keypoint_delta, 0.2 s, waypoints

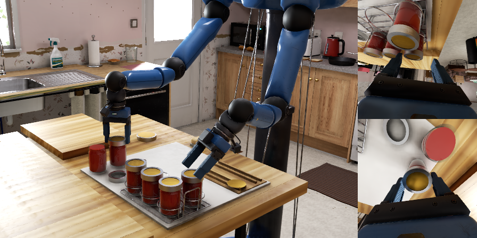R -223 556 1498, 0 100 0, -99 0 15, 69. L 49 517 1153, -63 73 -26, 38 0 -93, 76. Base. Camera 669, 0 30 95, 100 -1 0

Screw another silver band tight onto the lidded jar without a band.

R500503500488500480512500520 L500501498498500501499500502 B500500500
